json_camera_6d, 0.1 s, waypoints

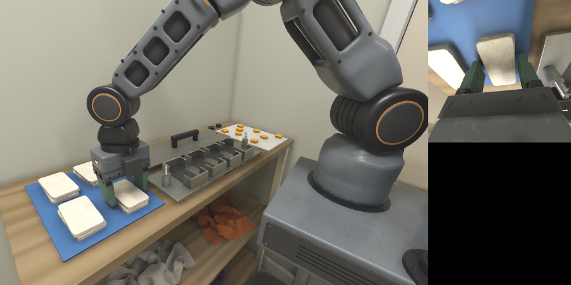R -192 102 434, -8 92 38, 63 -25 73, 61. Base. Camera 1164, 7 -92 -38
{"arm": {"position": [-0.192, 0.102, 0.434], "rotation": [-0.769, -0.299, 0.565, 0.635, -0.253, 0.730], "gripper": 0.061}, "base": [0.000, 0.000, 0.000]}

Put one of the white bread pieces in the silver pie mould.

{"arm": {"position": [-0.191, 0.103, 0.435], "rotation": [-0.774, -0.298, 0.558, 0.628, -0.253, 0.736], "gripper": 0.043}, "base": [0.000, 0.000, -0.001]}
